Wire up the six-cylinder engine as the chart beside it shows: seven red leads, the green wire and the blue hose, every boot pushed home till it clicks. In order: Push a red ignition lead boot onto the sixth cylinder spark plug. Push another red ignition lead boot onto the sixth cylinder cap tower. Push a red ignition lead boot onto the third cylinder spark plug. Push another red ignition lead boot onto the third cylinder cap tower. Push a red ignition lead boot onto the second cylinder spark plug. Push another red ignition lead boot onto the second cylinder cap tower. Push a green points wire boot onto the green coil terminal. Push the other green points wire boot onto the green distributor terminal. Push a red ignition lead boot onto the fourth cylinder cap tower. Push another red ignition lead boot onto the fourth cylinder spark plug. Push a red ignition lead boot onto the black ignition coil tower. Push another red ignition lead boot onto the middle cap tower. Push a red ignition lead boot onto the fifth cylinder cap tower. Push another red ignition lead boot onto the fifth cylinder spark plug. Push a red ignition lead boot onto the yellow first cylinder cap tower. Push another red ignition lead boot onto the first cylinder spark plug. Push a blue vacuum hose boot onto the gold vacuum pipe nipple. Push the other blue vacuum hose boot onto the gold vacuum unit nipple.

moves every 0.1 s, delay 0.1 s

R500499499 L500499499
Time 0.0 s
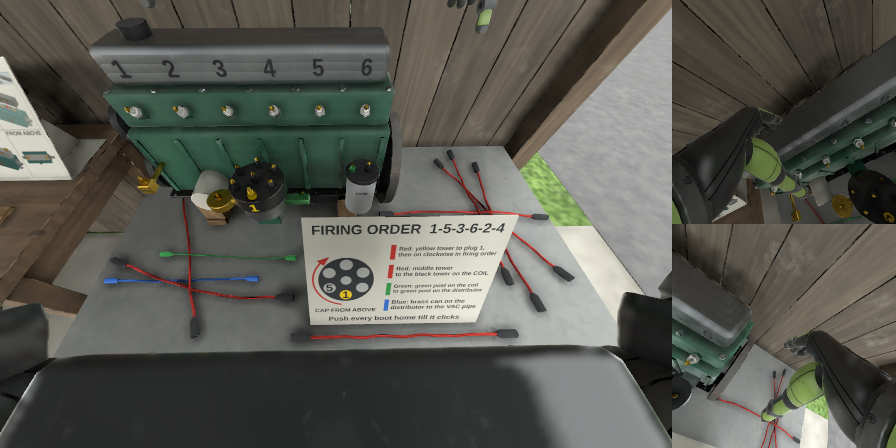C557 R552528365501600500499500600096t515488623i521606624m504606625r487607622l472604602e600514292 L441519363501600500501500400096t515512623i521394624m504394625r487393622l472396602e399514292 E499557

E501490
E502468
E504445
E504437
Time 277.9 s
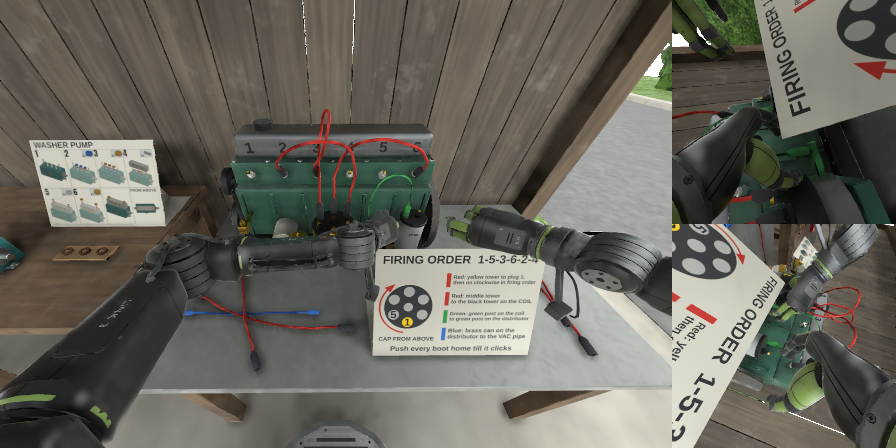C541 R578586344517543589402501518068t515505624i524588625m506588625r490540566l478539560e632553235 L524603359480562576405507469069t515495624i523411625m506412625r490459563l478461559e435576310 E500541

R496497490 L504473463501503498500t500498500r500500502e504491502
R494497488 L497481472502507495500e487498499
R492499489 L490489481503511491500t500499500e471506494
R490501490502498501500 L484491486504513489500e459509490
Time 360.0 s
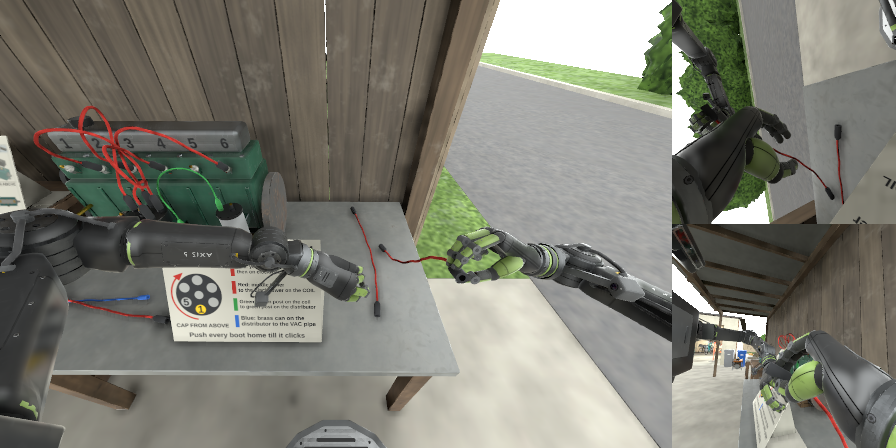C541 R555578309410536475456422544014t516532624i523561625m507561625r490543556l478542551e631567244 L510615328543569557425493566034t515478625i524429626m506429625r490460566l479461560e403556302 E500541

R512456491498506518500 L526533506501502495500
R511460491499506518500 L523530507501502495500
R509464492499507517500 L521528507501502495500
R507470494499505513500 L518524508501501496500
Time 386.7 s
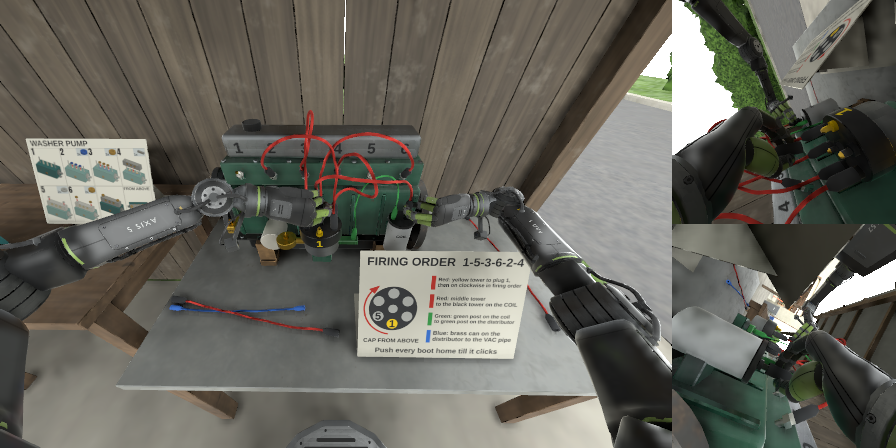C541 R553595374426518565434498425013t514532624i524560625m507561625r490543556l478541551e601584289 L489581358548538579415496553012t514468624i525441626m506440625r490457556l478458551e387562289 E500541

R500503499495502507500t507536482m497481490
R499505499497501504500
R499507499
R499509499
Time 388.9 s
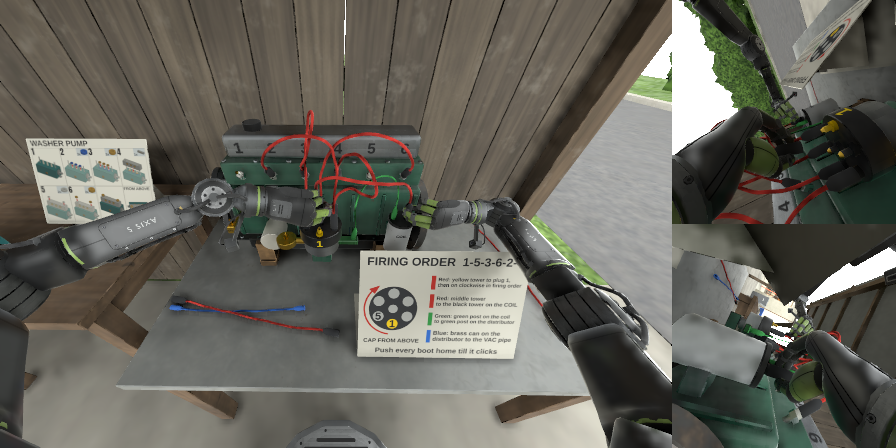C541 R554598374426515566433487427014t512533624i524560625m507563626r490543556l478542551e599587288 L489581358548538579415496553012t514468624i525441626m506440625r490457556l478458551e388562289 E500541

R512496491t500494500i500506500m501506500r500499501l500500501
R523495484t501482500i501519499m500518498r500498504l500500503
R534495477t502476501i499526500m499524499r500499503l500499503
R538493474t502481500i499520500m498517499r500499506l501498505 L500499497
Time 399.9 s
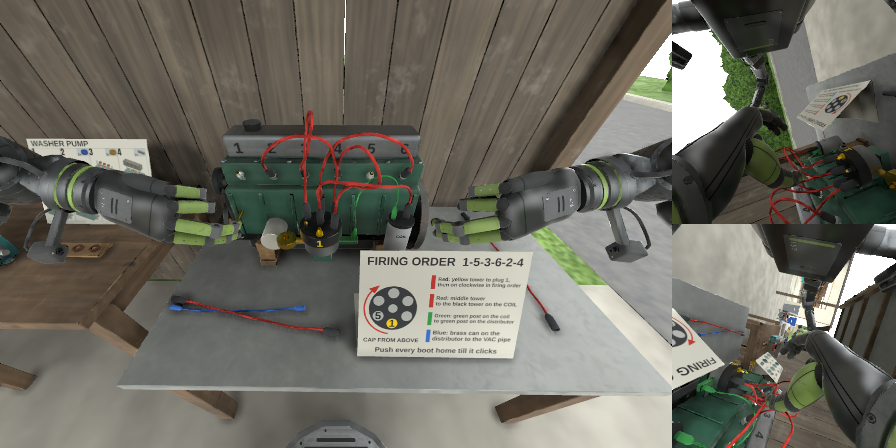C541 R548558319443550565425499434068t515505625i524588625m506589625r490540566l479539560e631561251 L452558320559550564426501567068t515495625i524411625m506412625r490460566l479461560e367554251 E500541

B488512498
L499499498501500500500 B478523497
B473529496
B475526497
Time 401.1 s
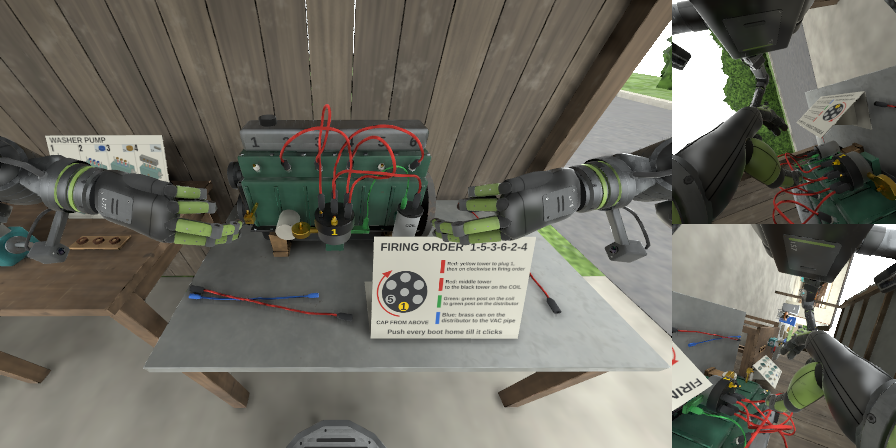C541 R548558319442550565425499434068t515505625i524588625m506589625r490540566l479539560e630561251 L452558320559550564426500567068t515495625i524411625m506412625r490460566l479461560e366554251 E500541

hold
hold
L501499500
L500499499
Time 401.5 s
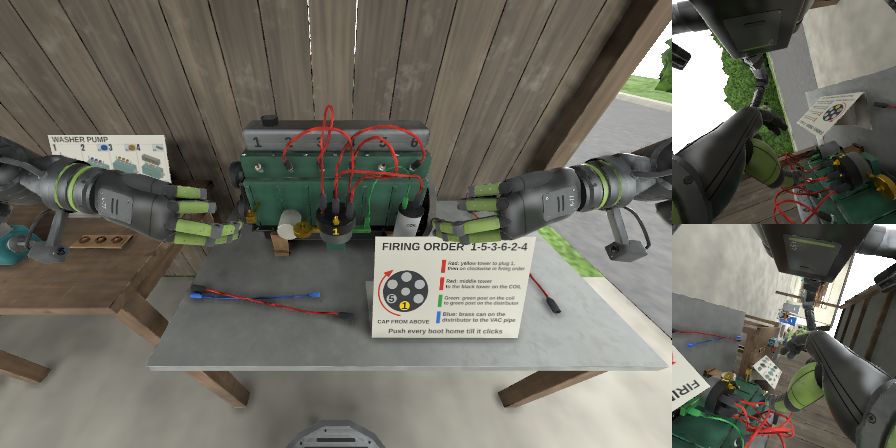C541 R548558319443550565425499434068t515505625i524588625m506589625r490540566l479539560e631561251 L452558321559550564426501567068t515495625i524411625m506412625r490460566l479461560e367554251 E500541

L502499500499499498500
L506499502498499496500
L511500505497498494500
L516500508495496492500
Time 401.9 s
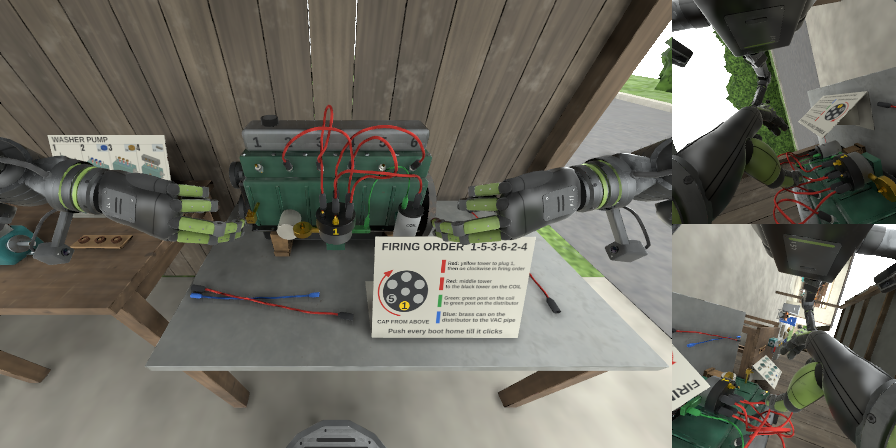C541 R548558320443550565425500434068t515505625i524588625m506589625r490540566l479539560e631561251 L454558321560549564426504567068t515495625i524411625m506412625r490460566l479461560e367554252 E500541

L520501510492495489500
L522502513491494486500
L524503515489492485500
L526505517486491484500
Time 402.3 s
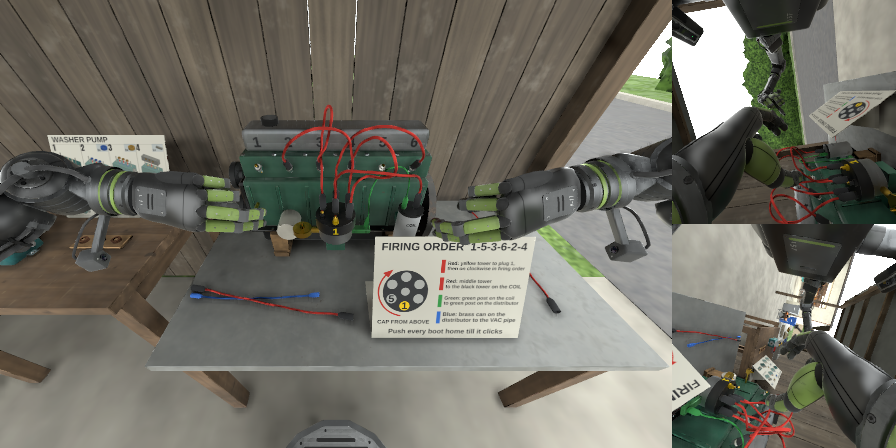C541 R548558319443550565425499434068t515505625i524588625m506589625r490540566l479539560e631561251 L462558326562546563423523560068t515495625i524411625m506412625r490460566l479461560e368557257 E500541

L526508519484489483500
L525513521482487482500
L525517521479485482500e509513518
L523524522477484483500e509512518
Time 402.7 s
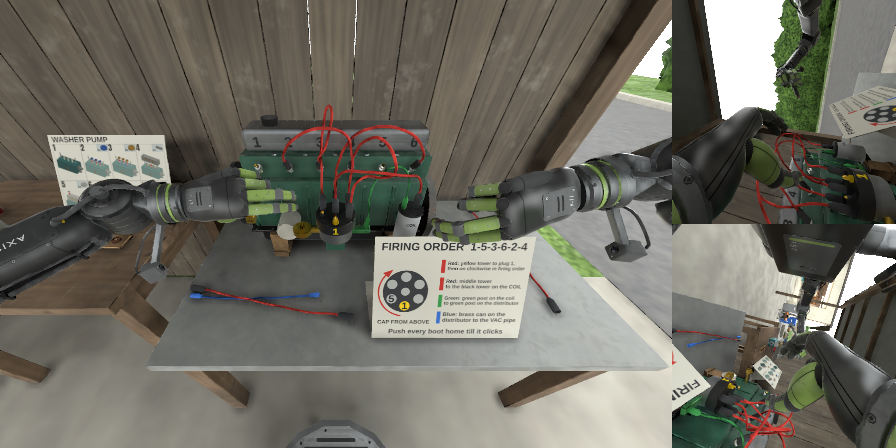C541 R548558319443550565425499434068t515505625i524588625m506589625r490540566l479539560e631561251 L473562334564546562425554538068t515495625i524411625m506412625r490460566l479461560e371562265 E500541

L521530521475483485500e511516518
L520538519473481487500
L518545515472480488500
L515552510471480491500
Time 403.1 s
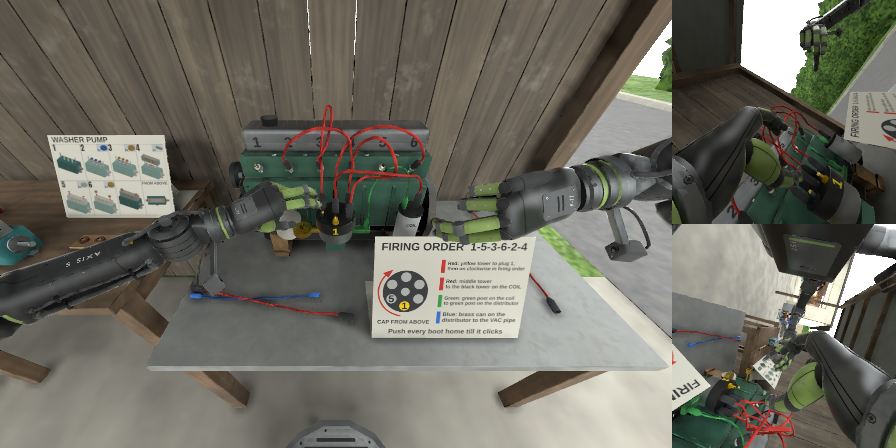C541 R548558319443550565425499434068t515505625i524588625m506589625r490540566l479539560e631561251 L483576344560555559435576495068t515495625i524411625m506412625r490460566l479461560e376568273 E500541

L513557503471480494500
L511560496471481497500
L509562489472482499500
L507562483473482501500
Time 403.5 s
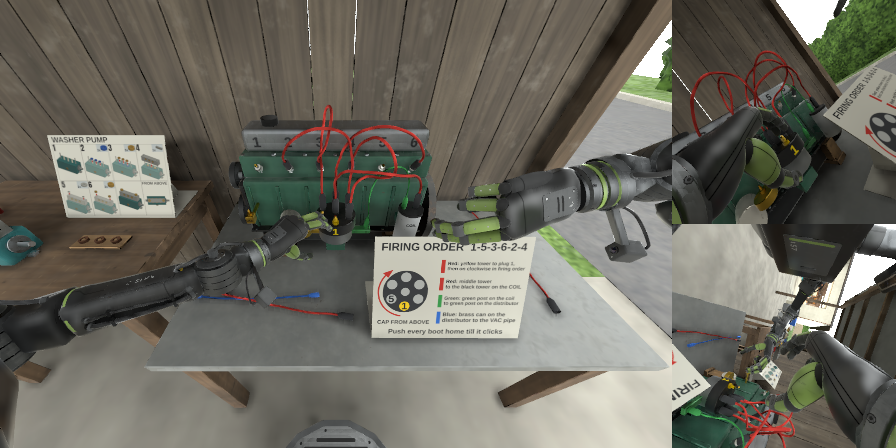C541 R548558319443550565425499434068t515505625i524588625m506589625r490540566l479539560e631561251 L488601346550573546452568445068t515495625i524411625m506412625r490460566l479461560e383578279 E500541

L505559477474484503500
L503553472477486505500
L502548469479487507500e516517506
L500542469481489508500e515514506
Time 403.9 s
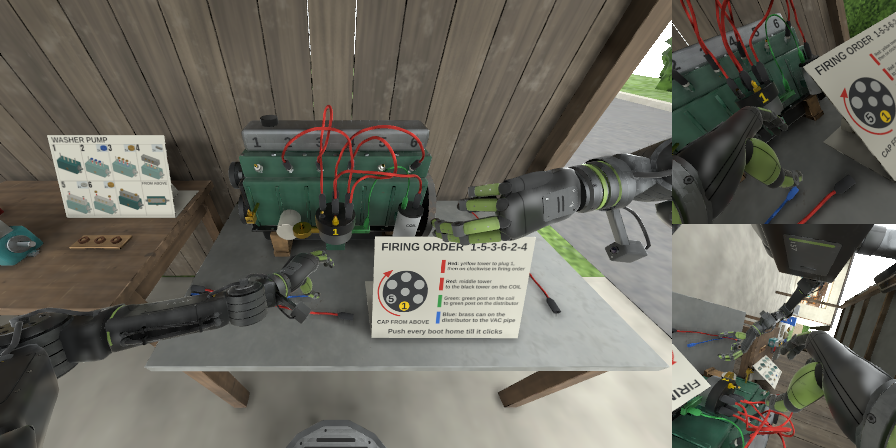C541 R548558319443550565425499434068t515505625i524588625m506589625r490540566l479539560e631561251 L490628336538589526467539414068t515495625i524411625m506412625r490460566l479461560e390589281 E500541

L499534471484491507500e513513504
L498529472486493506500
L498522476489495506500
L498515481492496505500
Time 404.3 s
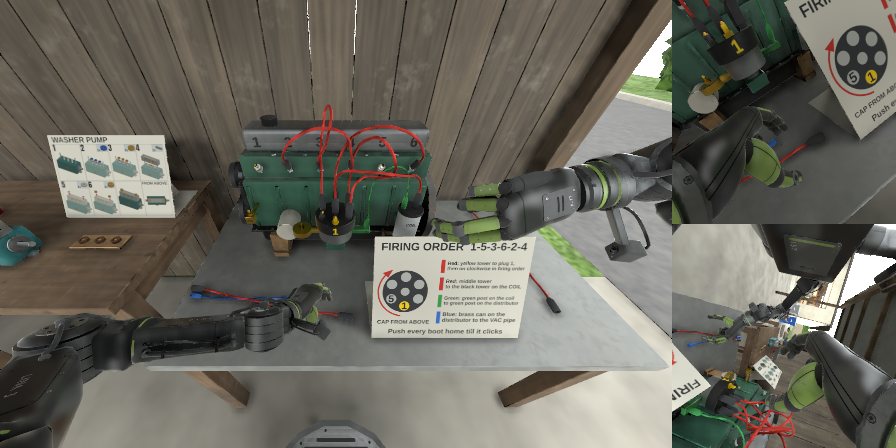C541 R548558319443550565425499434068t515505625i524588625m506589625r490540566l479539560e630561251 L490644322526596507478513403068t515495625i524411625m506412625r490460566l479461560e396595282 E500541

L498509486495497503500
L499504492497499502500
L499501497
hold
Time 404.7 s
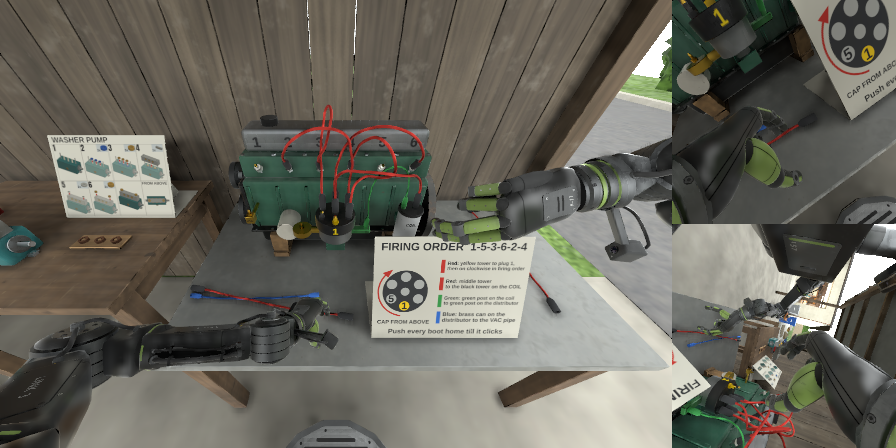C541 R548558319443550565425499434068t515505625i524588625m506589625r490540566l479539560e630561251 L489649316521598499482503402068t515495625i524411625m506412625r490460566l479461560e398597282 E500541

hold
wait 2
L505502507t500493500i500509500m500508500
L510503516501499500500t500489500i500512500m500512500
L515498523501497500500t500490500i500512500m500512500
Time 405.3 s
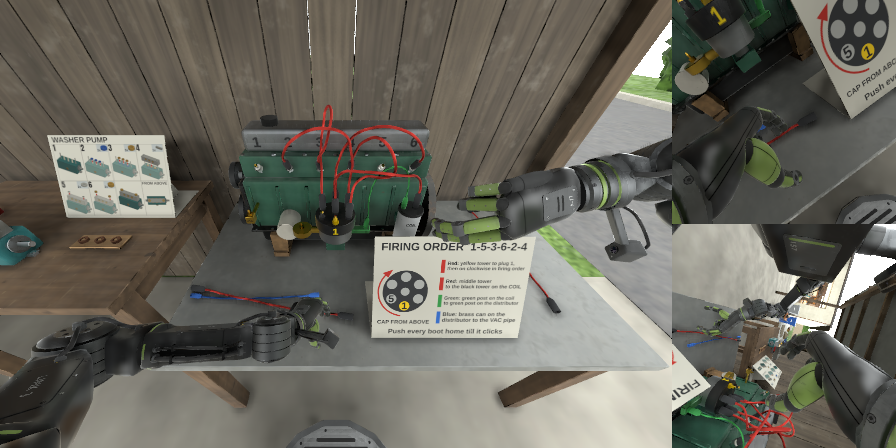C541 R548558319443550565425499434068t515505625i524588625m506589625r490540566l479539560e631561251 L490650317521598499481503402065t515493625i524414625m506414625r490460566l479461560e399598283 E500541

L517494527500495499500t500490500i500511500m500511500e522499518
L516500524500494500500t500491500i500505500m500505500
L513510519500494500500t500497500i500504500m500504500
L508515510500496500500t500497500
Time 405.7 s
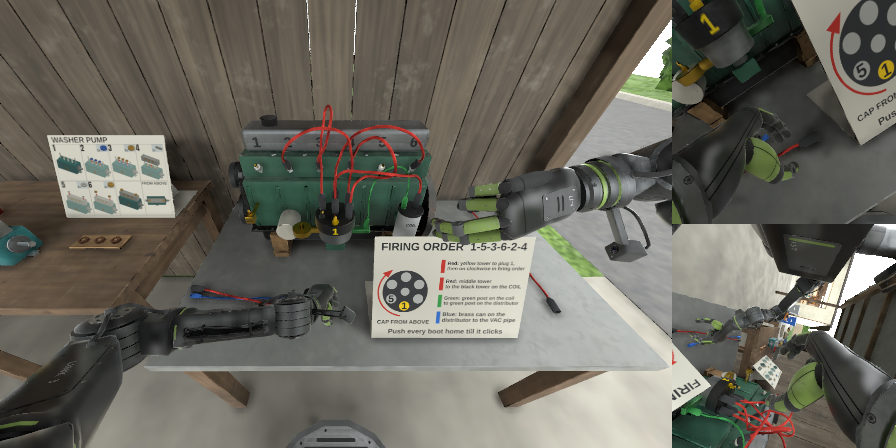C541 R548558319443550565425499434068t515505625i524588625m506589625r490540566l479539560e630561251 L497650328521598501488503401037t515480625i524428625m506428625r490460566l479461560e408599289 E500541

L503514504501498500500t500495499i500504500m500504500r500500499l500500499
L500507500t500499500i500501500m500501500r500501500
L499502499t500499500r500501500
Lt500501500r500500501
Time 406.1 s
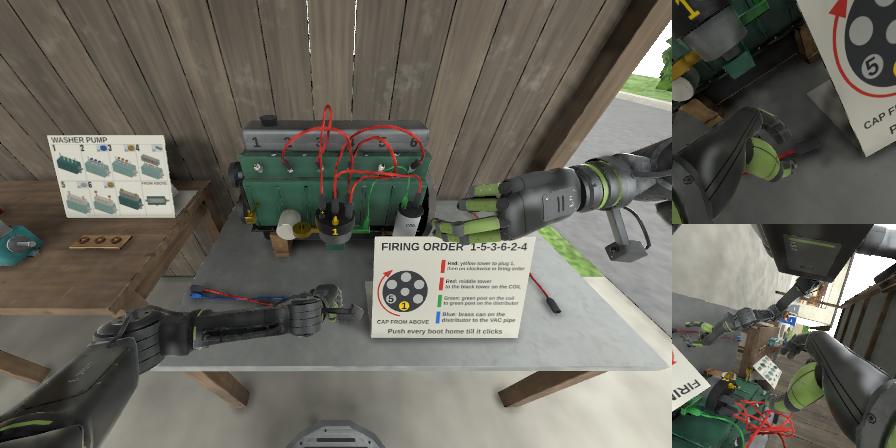C541 R548558319443550565425499434068t515505625i524588625m506589625r490540566l479539560e630561251 L499656331521598502492504400030t515476624i524431625m506431625r490460566l479461559e412602289 E500541

Li500499500m500499500
L501500499r500499500
L508506502500499499500
L515513505
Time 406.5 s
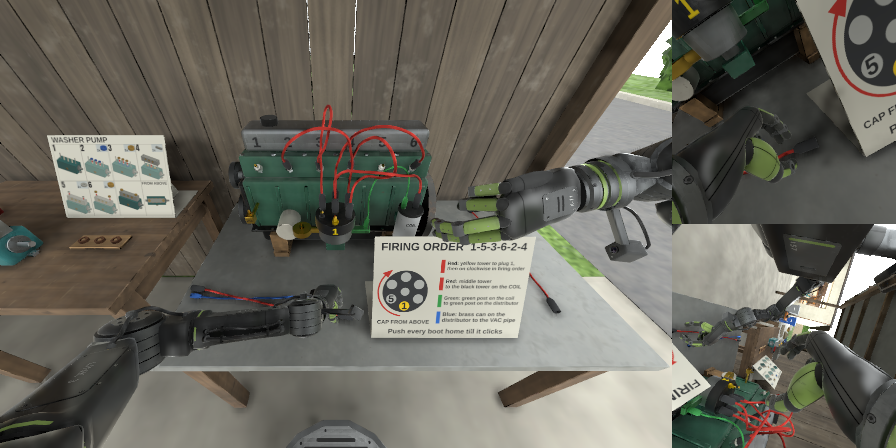C541 R548558319443550565425499434068t515505625i524588625m506589625r490540566l479539560e630561251 L499656331521598502491504400032t515477624i524430625m506430625r490460566l478461559e412602289 E500541

L515515505
L511513503500500500500
L506511501
L503508500500499500500e506501502
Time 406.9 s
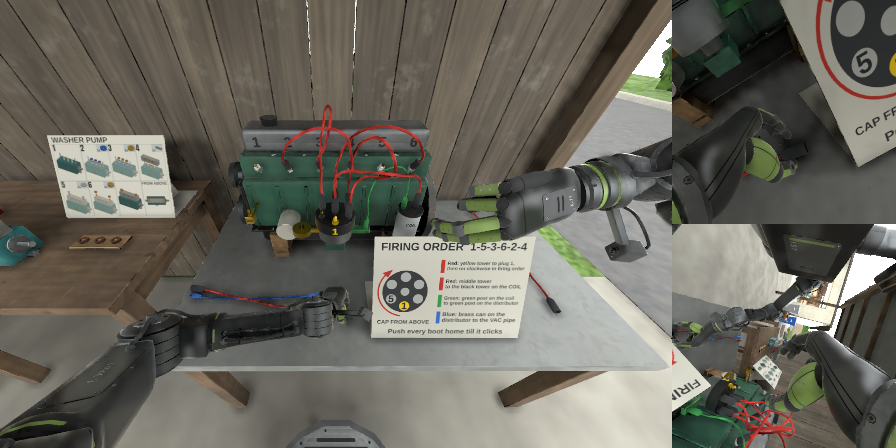C541 R548558319443550565425499434068t515505625i524588625m506589625r490540566l479539560e630561251 L505662333521598502492503400032t515477624i524430625m506430625r490459566l478461559e419605289 E500541

L501504499e504500502
hold
hold
hold
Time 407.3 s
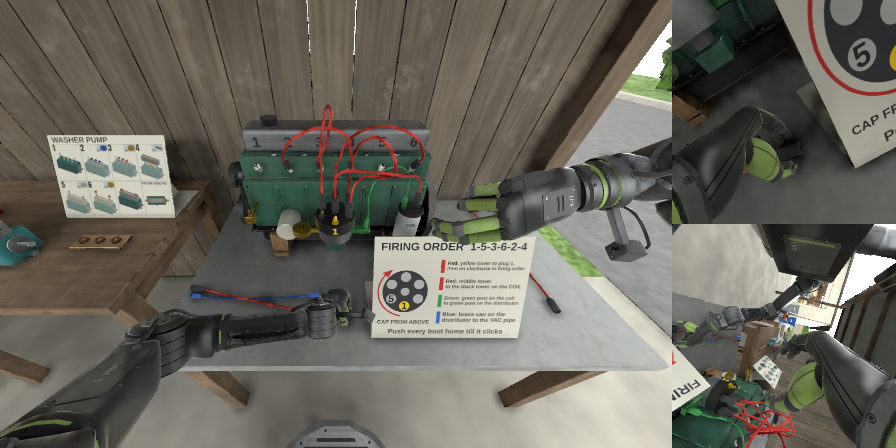C541 R548558319443550565425499434068t515505625i524588625m506589625r490540566l479539560e630561251 L506665333521598502493503400032t515477624i524430625m506430625r490459566l478461559e421606290 E500541

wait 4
L499500500
L499501500
L499502499
L499502499
L499499499
